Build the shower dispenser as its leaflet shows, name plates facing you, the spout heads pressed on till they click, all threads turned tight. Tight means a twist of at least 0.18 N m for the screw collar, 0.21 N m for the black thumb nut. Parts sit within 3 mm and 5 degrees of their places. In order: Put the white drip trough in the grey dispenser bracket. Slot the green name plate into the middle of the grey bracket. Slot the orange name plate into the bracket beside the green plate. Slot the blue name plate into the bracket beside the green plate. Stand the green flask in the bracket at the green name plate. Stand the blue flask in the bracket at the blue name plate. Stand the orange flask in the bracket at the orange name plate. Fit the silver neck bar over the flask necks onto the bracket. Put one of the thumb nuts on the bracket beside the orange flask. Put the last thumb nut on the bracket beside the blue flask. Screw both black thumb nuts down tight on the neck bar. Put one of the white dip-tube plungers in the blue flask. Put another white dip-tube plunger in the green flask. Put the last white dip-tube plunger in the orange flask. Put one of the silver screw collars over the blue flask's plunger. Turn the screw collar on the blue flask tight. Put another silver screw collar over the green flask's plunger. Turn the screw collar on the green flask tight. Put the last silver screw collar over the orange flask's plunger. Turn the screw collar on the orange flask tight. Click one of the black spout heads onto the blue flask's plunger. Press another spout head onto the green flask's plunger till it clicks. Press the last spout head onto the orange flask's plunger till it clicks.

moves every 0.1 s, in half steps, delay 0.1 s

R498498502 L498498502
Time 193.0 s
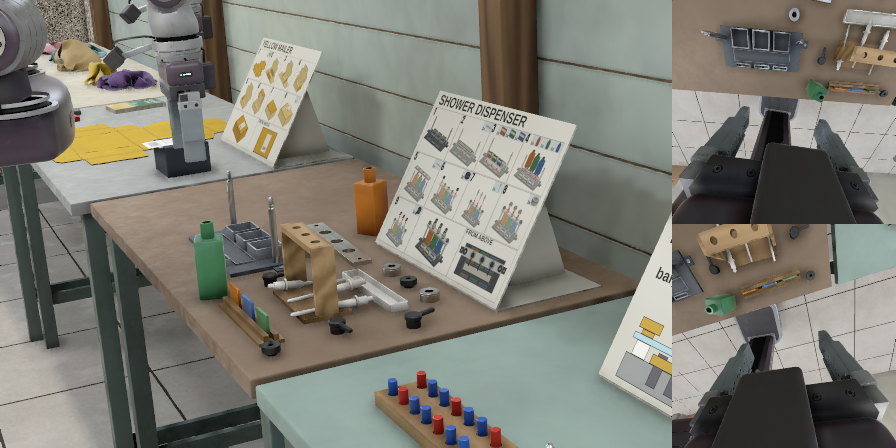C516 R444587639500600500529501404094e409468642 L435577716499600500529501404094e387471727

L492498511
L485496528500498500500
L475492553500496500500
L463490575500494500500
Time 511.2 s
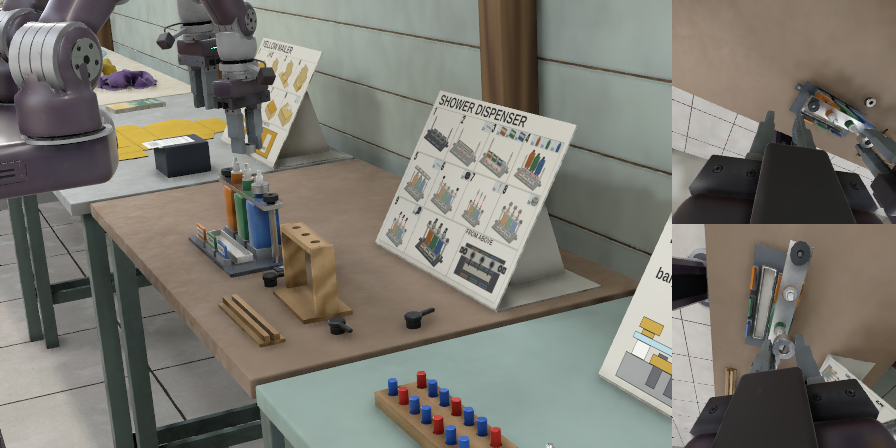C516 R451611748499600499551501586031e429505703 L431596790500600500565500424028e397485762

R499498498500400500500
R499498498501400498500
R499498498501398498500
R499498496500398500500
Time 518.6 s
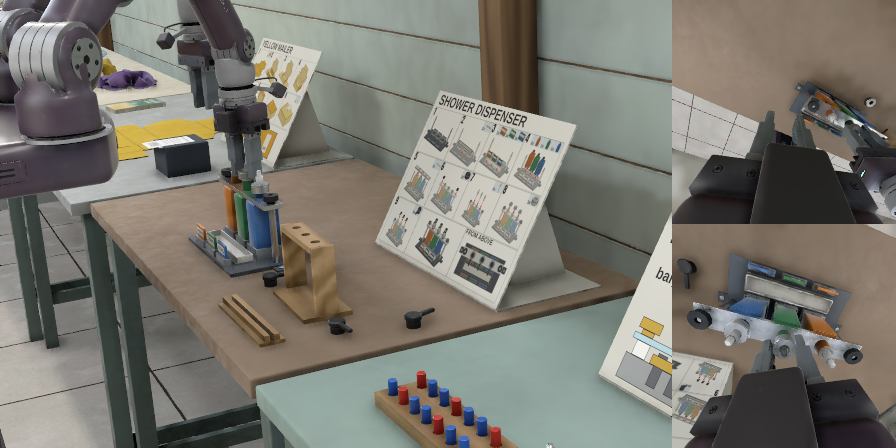C516 R450622746501600500424500565031e431510706 L431596791500600500565500424028e397485762

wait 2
R501500498501500498500
R501504498503500497500
R499504498
R499504498
R499504498
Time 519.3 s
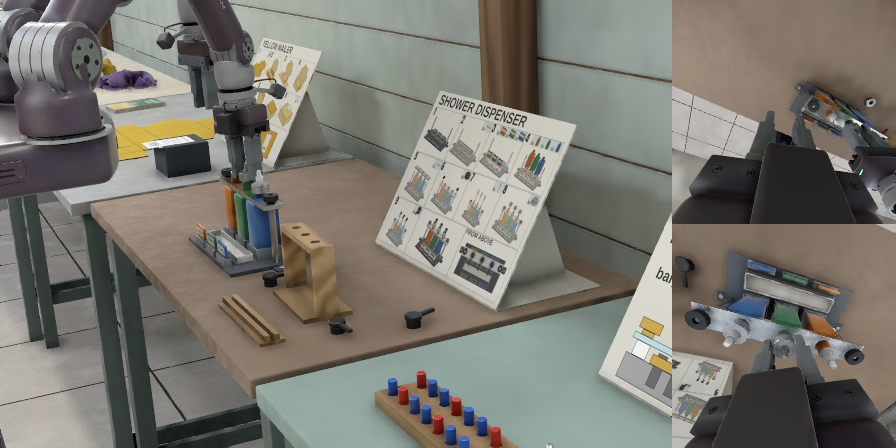C516 R451623746502600502424501565031e430511706 L431596791500600500565500424028e397485762

R499504498500508500500
R499502498500546500500
R499502498502588501500
R497502497504608501500
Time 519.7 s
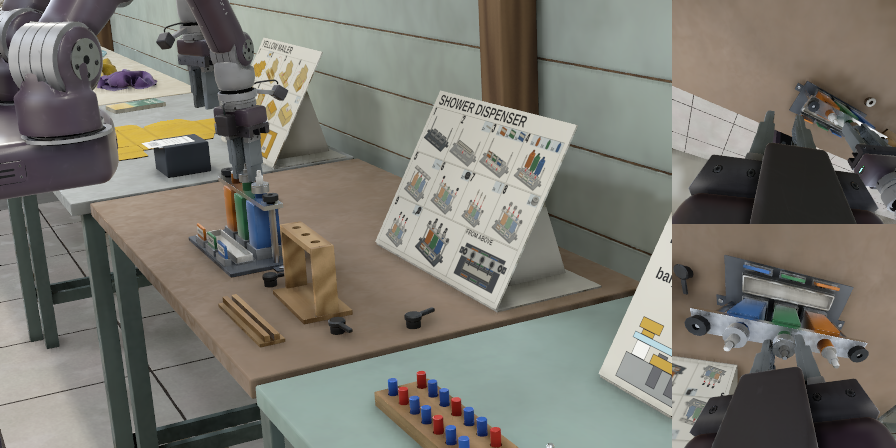C516 R451624746502600501440501580031e430511706 L431596790500600500565500424028e397485762

R497502497503614503500
R496502499505614504500
R496502499506614502500
R496502499506614502500
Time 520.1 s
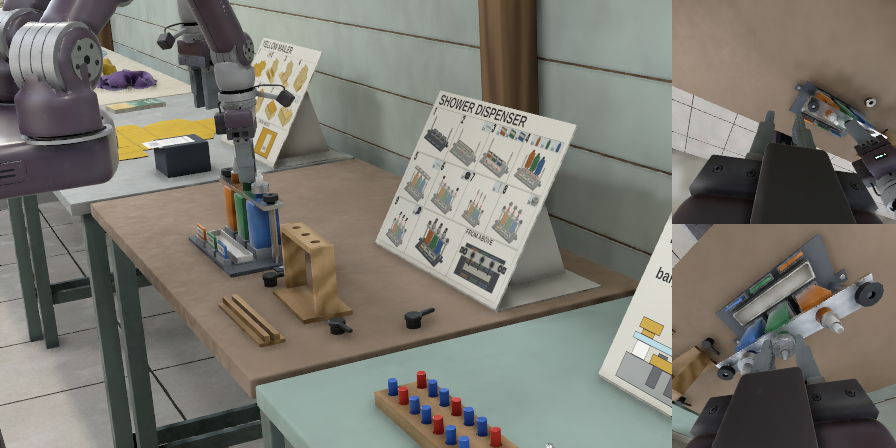C516 R451624746502600501519499598031e430511706 L431596790500600500565500424028e397485762

R496502499506612502500
R496502499504612501500
R498502499504614501500
R498502501506614502500
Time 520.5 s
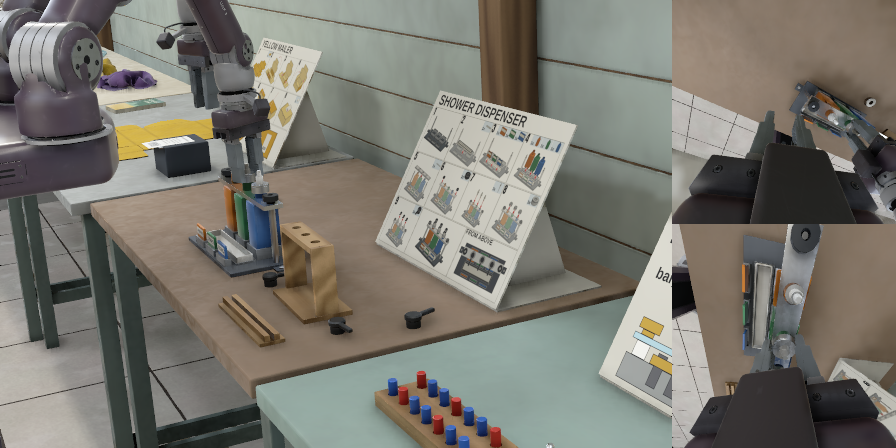C516 R451624746503600501579498561031e430511706 L431596790500600500565500424028e397485762

R498502501506614502500
R498502501506614502500
R498500501506614502500
R498500501505612504500
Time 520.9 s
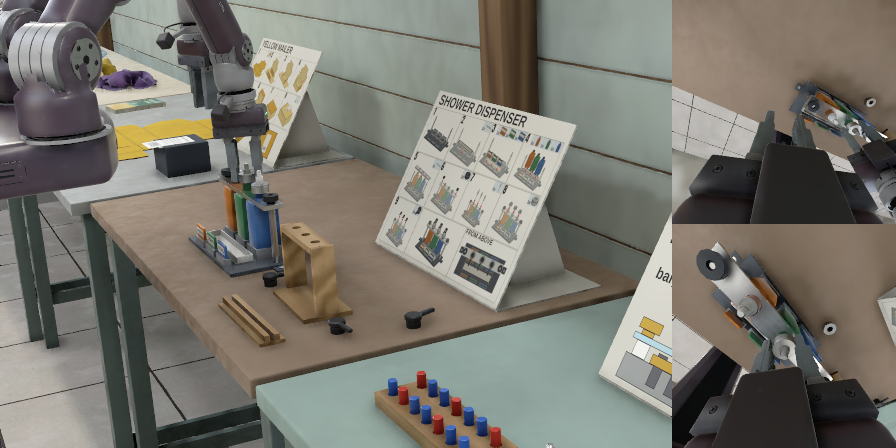C516 R450624746503600501596498471031e430512706 L431596790500600500565500424028e397485762

R498500501503612503500
R498500501504614501500
R499500502506614502500
R499500502506614502500
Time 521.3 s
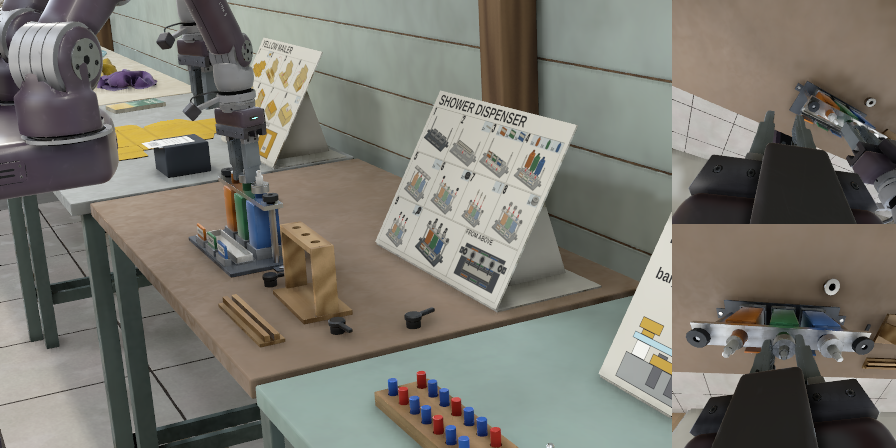C516 R450624746503600500543499410031e430512706 L431596790500600500565500424028e397485762

R500500500506612502500
R500500500506614502500
R500500500506614502500
R500500500506612500500
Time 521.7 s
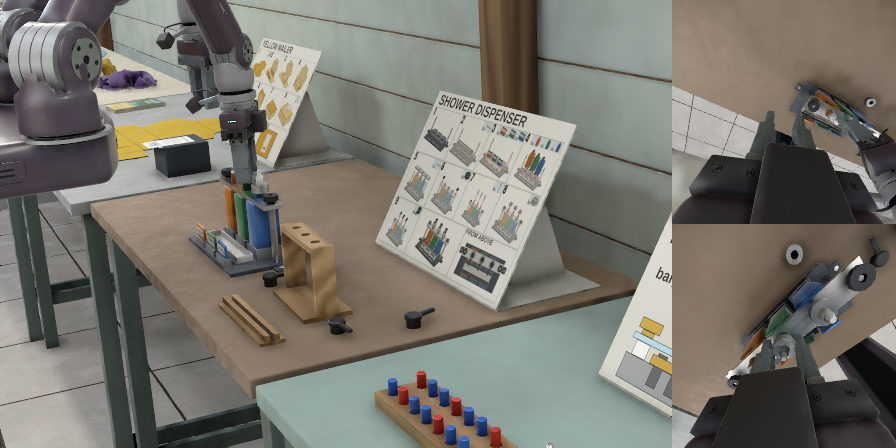C516 R450624746502600500472500404031e430512706 L431596791500600500565500424028e397485762

R500500500506612500500
R500500500506612500500
R500498500504614499500
R501498498504612499500
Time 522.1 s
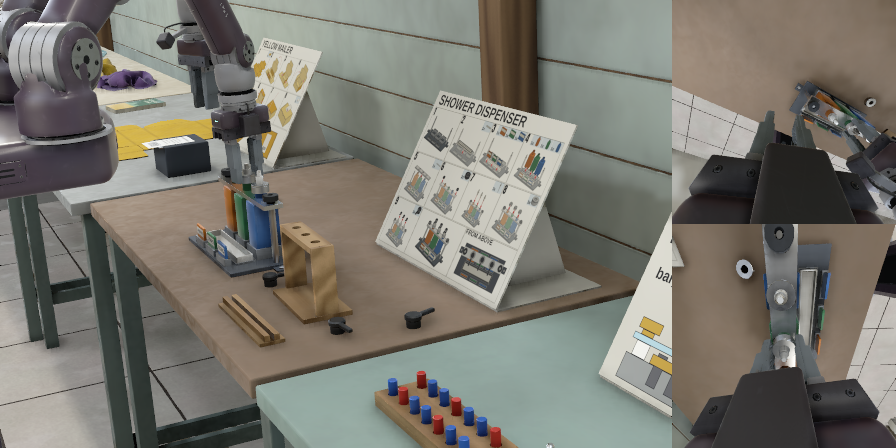C516 R450624746501600501406502466031e430512706 L431596790500600500565500424028e397485762

R499498498504606499511
R499498498502566499500
R499498498502524501500
hold
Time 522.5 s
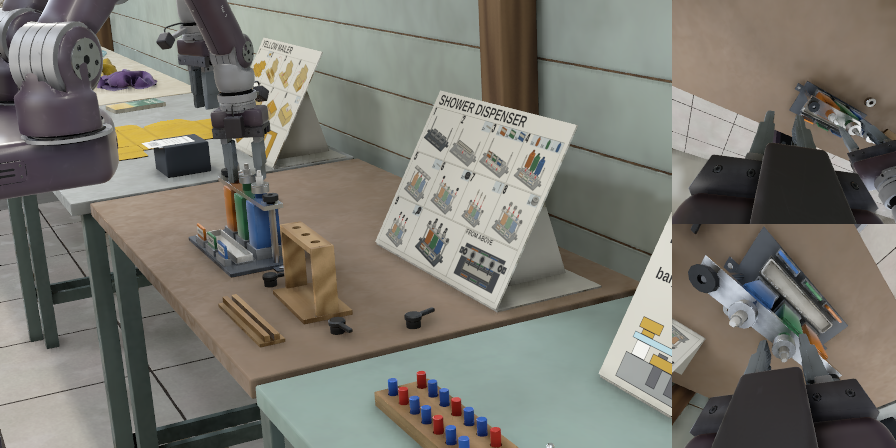C516 R450624746502600501403502525042e430512706 L431596791500600500565500424028e397485762

R501498498500492500500
R499498498499454498500
R499500498499412498500
R499500498499390498500e505496505 Le502502499
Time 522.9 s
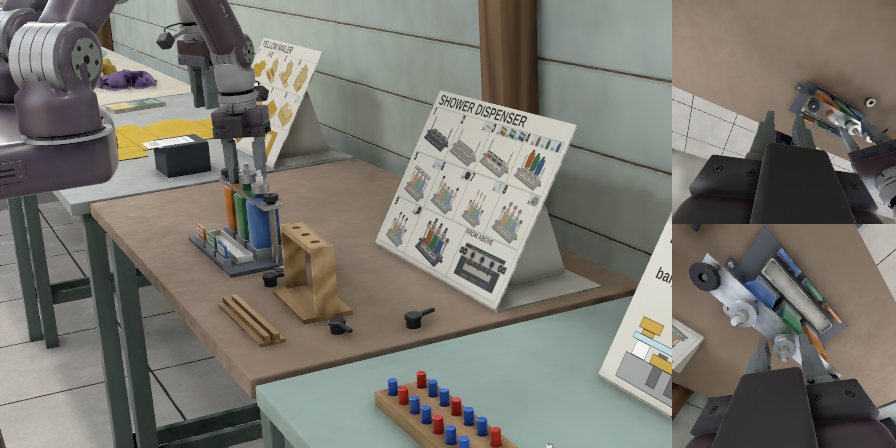C516 R450624746502600501400502504042e430512706 L431596791500600500565500424028e397485762

R499498498496388499500
R499498496496388499500
R499498498496388499500
R499498498497386497500
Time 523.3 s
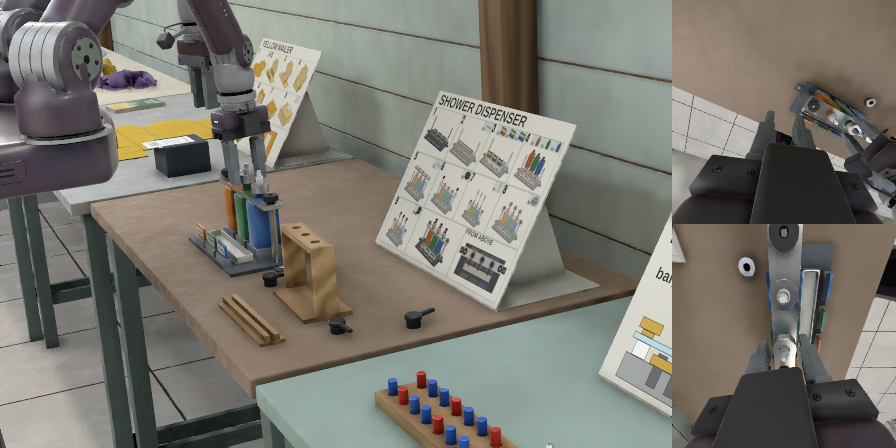C516 R451625746502600501430502429042e431512707 L431596791500600500565500424028e397485762

R499498498499386498500
R499498498498388499500
R499498496496388499500
R499498498496388499500
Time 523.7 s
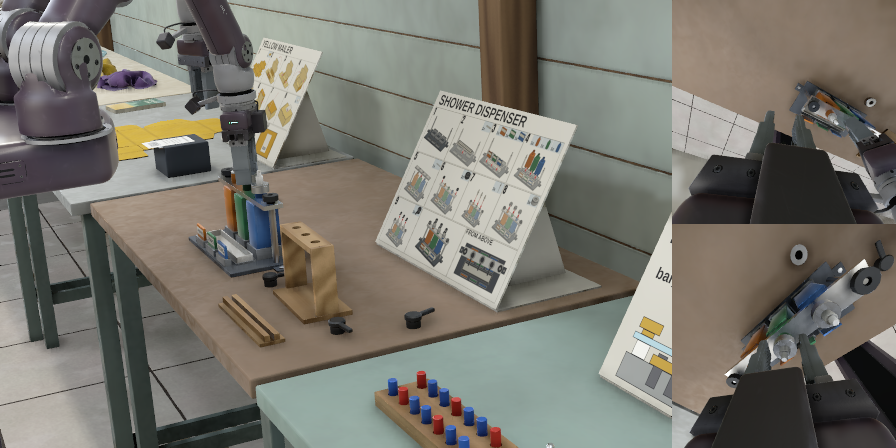C516 R450624746502600502506501400042e431512707 L431596790500600500565500424028e397485762

R499498498497388497500
R499498498497388497500
R499498498496388499500
R501500498496388499500
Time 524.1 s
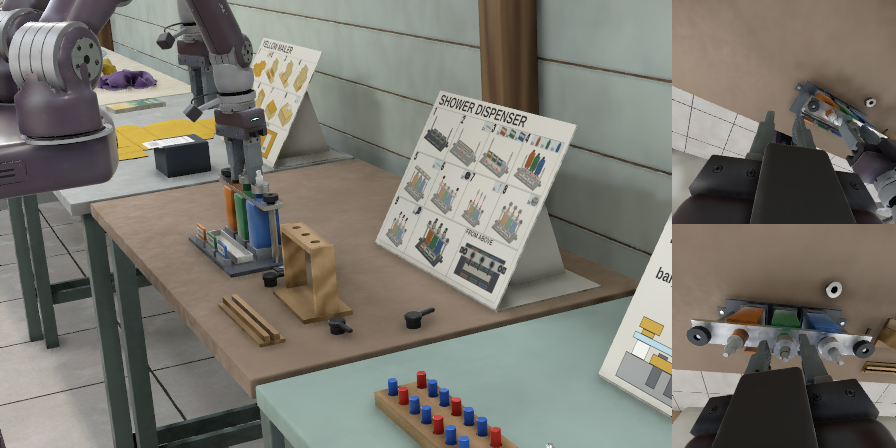C516 R450624746502600501571499430042e430512707 L431596791500600500565500424028e397485762

R501500498498388499500
R499498498499388498500
R499498498497388497500
R499498496497388497500
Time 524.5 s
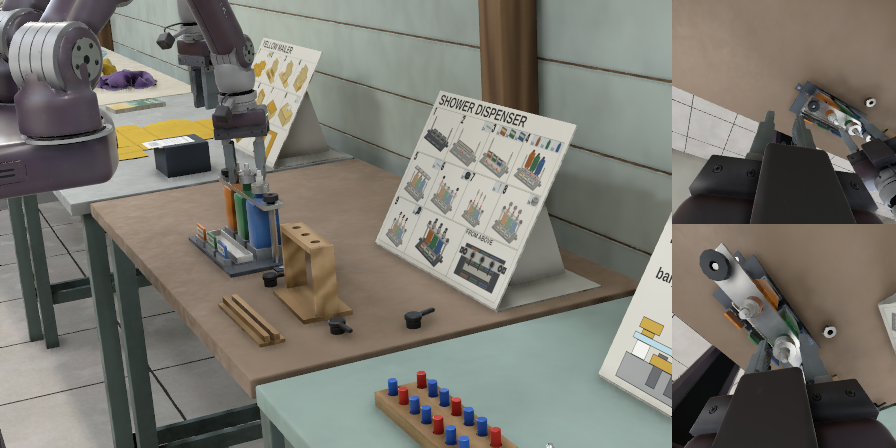C516 R451625746502600502600498505042e431512706 L431596791500600500565500424028e397485762

R499498498496388499500
R499498498496386499500
R499498498499388498500
R499498498499388498500
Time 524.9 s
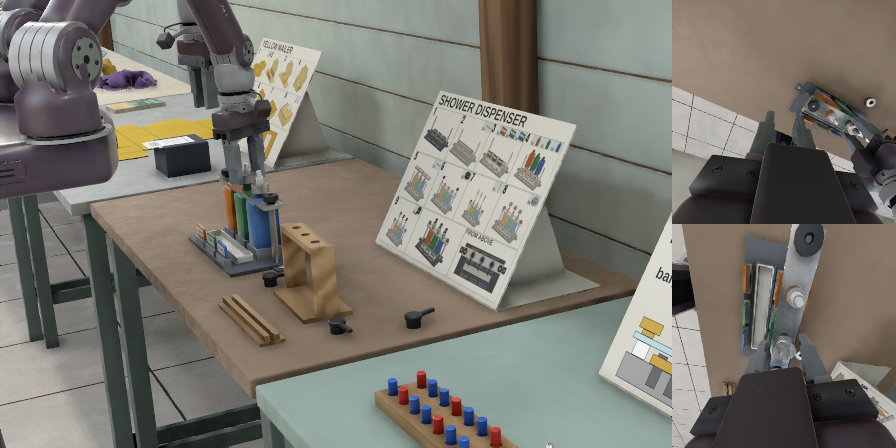C516 R450624746502600501563498578042e430512707 L431596790500600500565500424028e397485762

R499498498497388497500
R499498498497388497500
R499498498498388499500
R501498498498390499500
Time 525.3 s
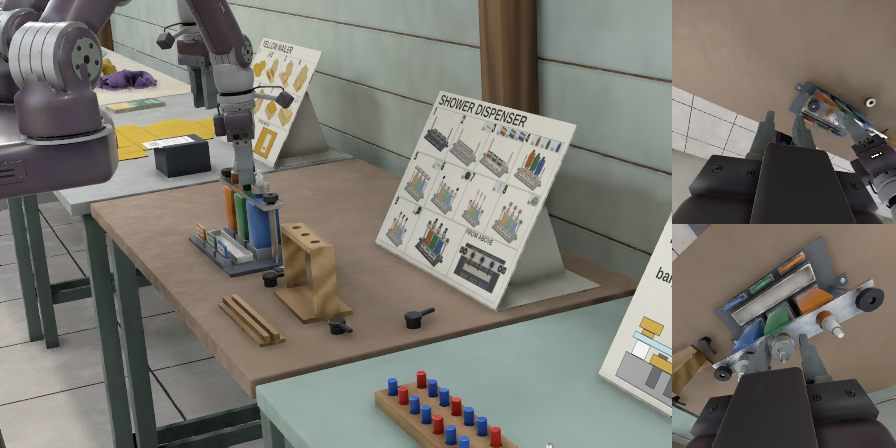C516 R450625746502600501474499597042e430512706 L431596791500600500565500424028e397485762

R501498496499396498500
R499498496499432498500
hold
hold
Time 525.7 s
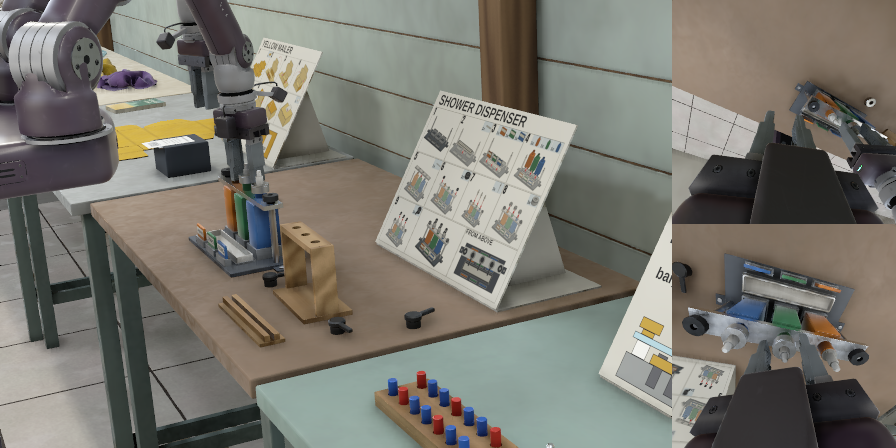C516 R450625746502600501424501565042e430512706 L431596790500600500565500424028e397485762

R499498498500500500460
R499498498500500500460
R498498499500500500468
R498498499
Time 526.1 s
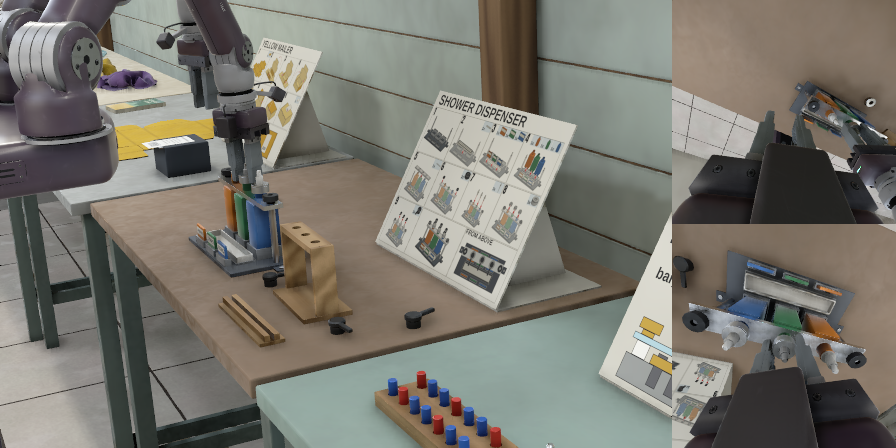C516 R451624746502600501423501564031e430512706 L431596790500600500565500424028e397485762

hold
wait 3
R498498499502548501500
R498500499504594501500
R498500499504612501500
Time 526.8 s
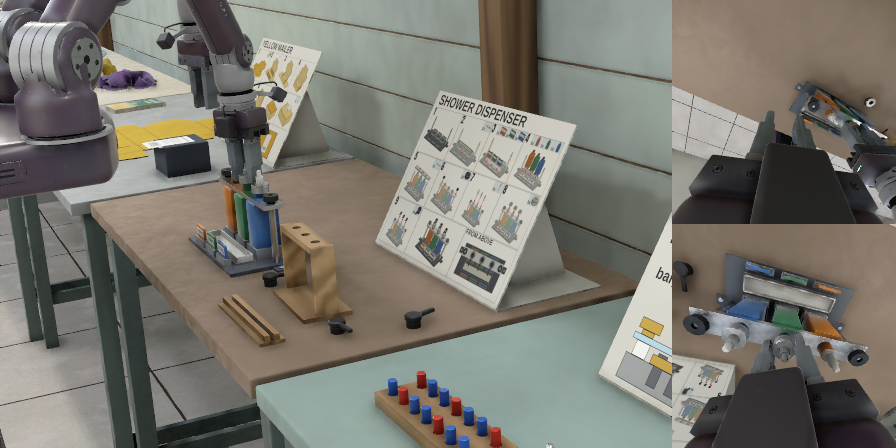C516 R451624746502600501432501574031e430512706 L431596790500600500565500424028e397485762

R498498499505612504500
R498498499505612504500
R498500499506614502500
R498500499506614502500
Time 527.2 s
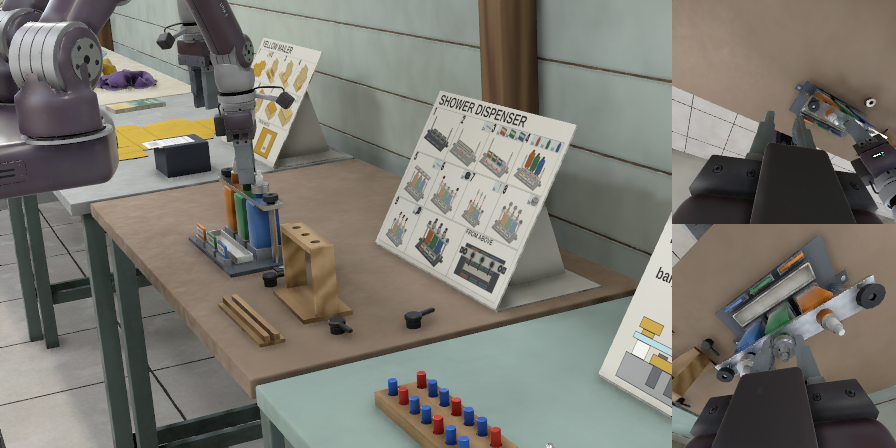C516 R451625746502600500519499598031e430512706 L431596791500600500565500424028e397485762

R498498499506614502500
R498498499504612501500
R498498499504612501500
R498498499506612500500
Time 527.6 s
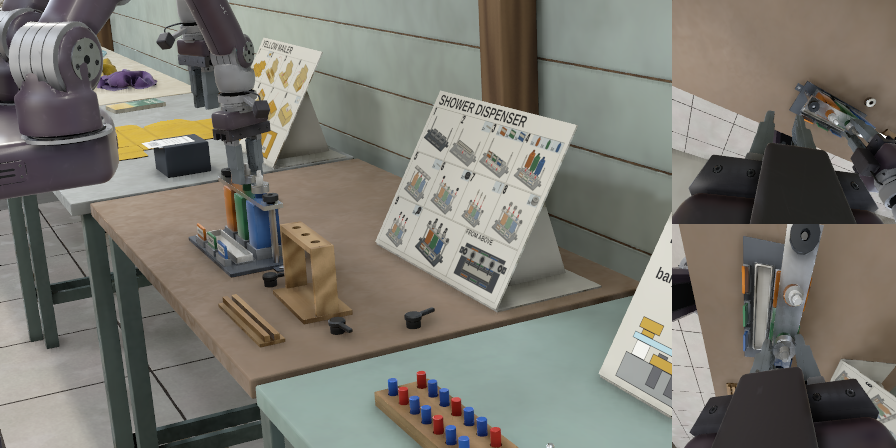C516 R451625746502600500586498551031e430512706 L431596791500600500565500424028e397485762

R498498499506612500500
R498498499504612501500
R498498499504610501500
R498498499504612501500
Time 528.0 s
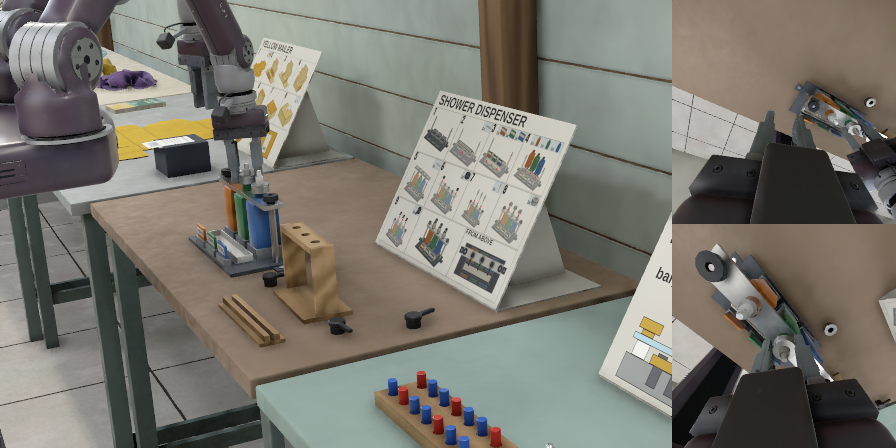C516 R451625746502600501596498471031e430512706 L431596790500600500565500424028e397485762

R498498499506614502500
R498498499506614502500e505496505 Le502502501
R498498499505612504500
R498500499505610504500
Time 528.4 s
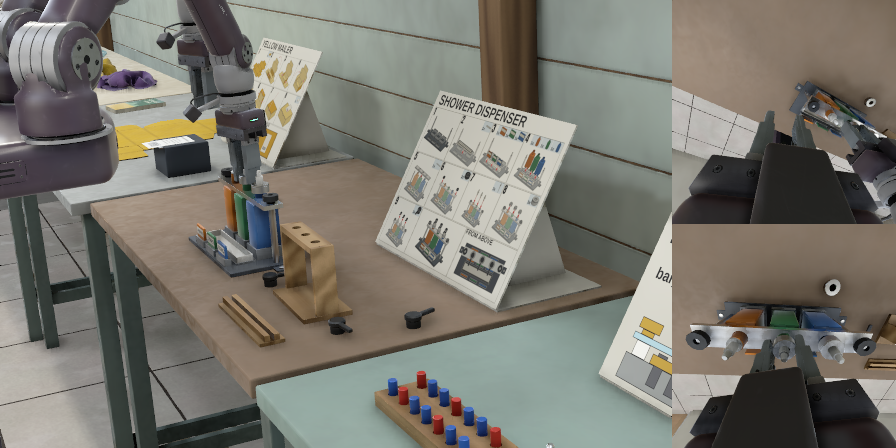C516 R451625746503600501543499410031e430512707 L431596790500600500565500424028e397485762

R498500499506612502500
R498500499506612502500
R498498499506614502500
R498498499506612502500
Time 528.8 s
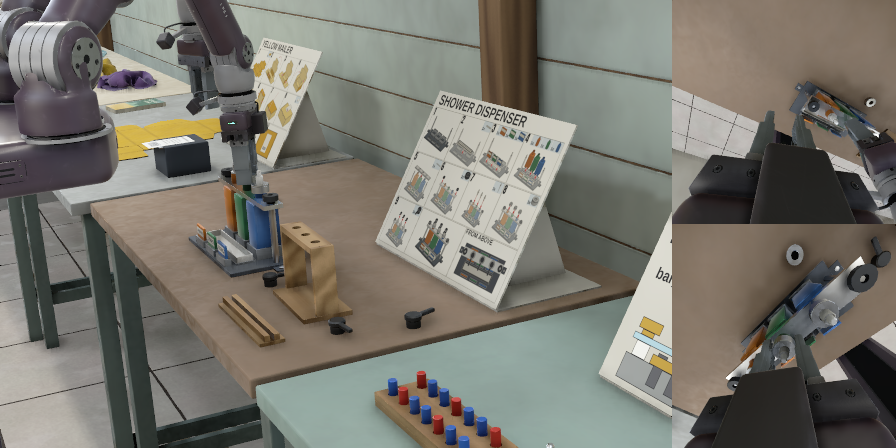C516 R451625746502600500462501408031e431512707 L431596790500600500565500424028e397485762

R498498499506612500500
R498498499506612500500
R498498499504612499500
R498498499504614501500
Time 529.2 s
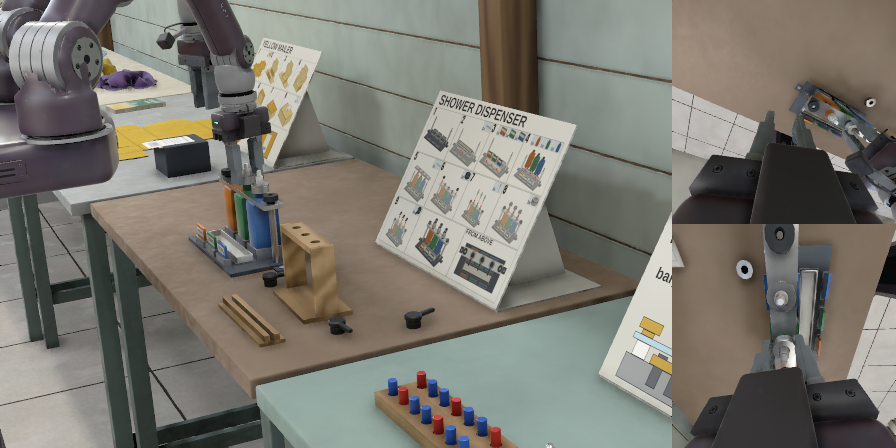C516 R451625746502600501406502466031e431512707 L431596790500600500565500424028e397485762

R498498499504604499511
R498498499504564499500
R498498499502524501500
hold
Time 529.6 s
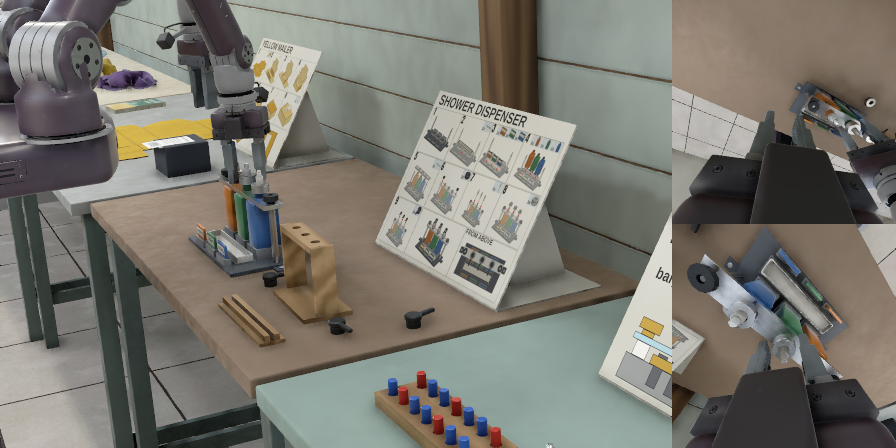C516 R450625746502600501403502526042e430512707 L431596791500600500565500424028e397485762

R501500496500492500500
R499498496501452498500
R499498498499412498500
R499498498496392499500
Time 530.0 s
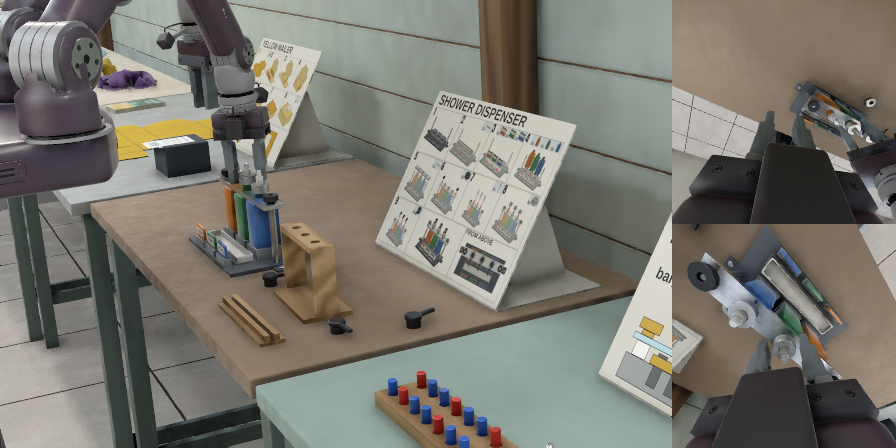C516 R450625746502600502400502504042e430512707 L431596791500600500565500424028e397485762

R499498498496386499500
R499498498498386499500
R499498498499388498500
R499498498497388497500
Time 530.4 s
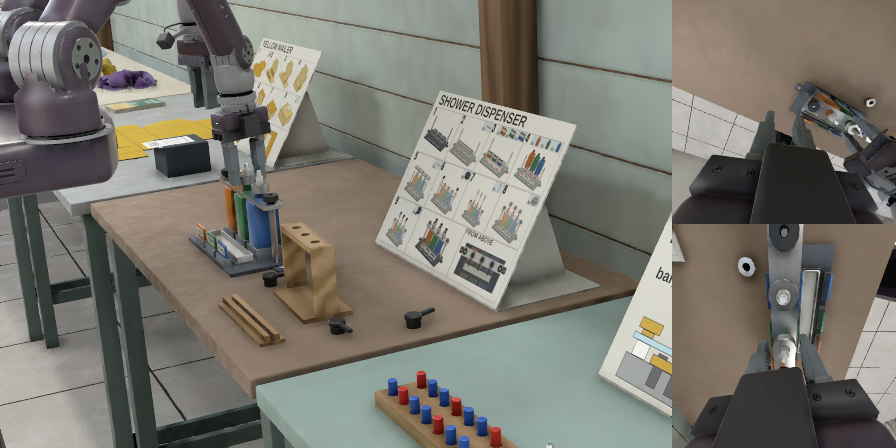C516 R450625746502600502430502428042e430512706 L431596791500600500565500424028e397485762

R499498498496388499500
R499498498496386499500
R501500496498388499500
R499500498499390498500
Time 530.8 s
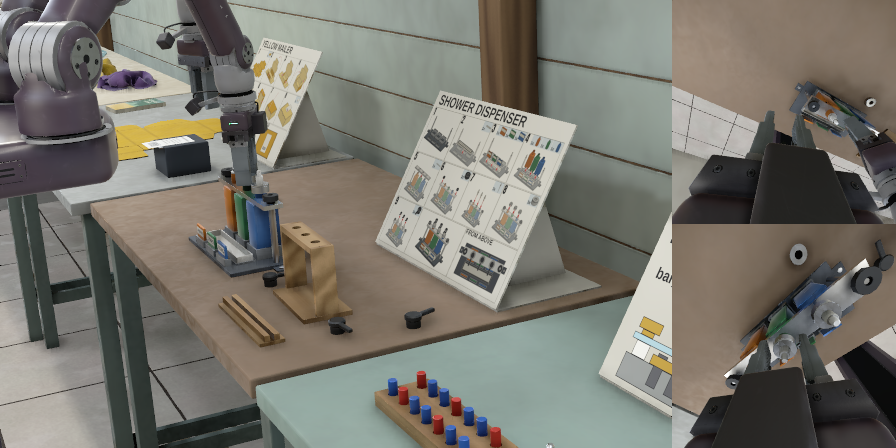C516 R450625746502600501496501400042e430512707 L431596791500600500565500424028e397485762

R499498498497388497500
R499496498497386497500
R501498498496388499500
R501498498496388499500
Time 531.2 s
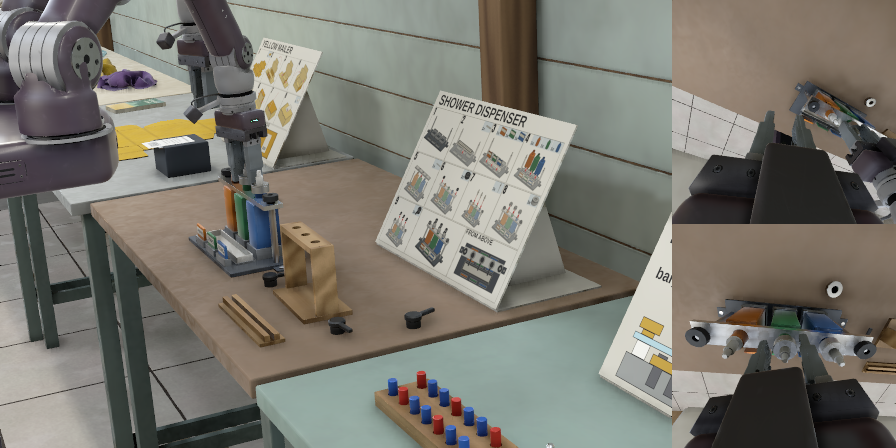C516 R450625746502600502571499430042e430512706 L431596790500600500565500424028e397485762

R499498498497388497500
R499498498499388498500
R499498498496388499500
R499498498496388499500
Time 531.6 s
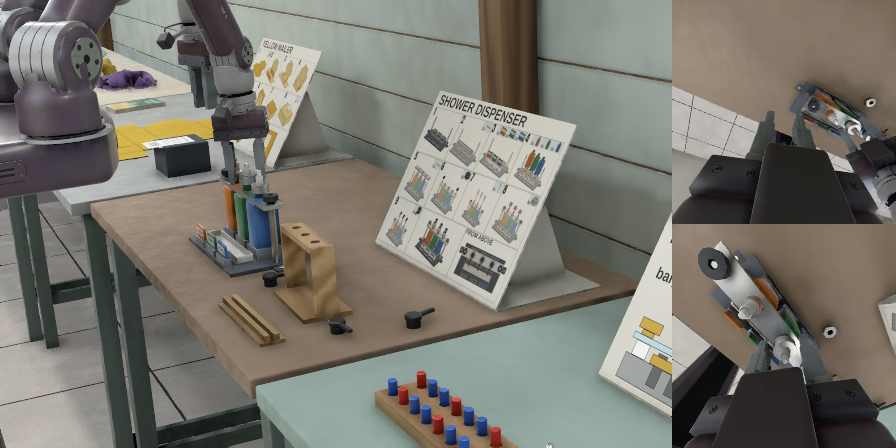C516 R450625746502600502599498516042e430512706 L431596791500600500565500424028e397485762

R499498498499386498500
R499498498499388498500
R499498498497390497500
R499498498497388497500
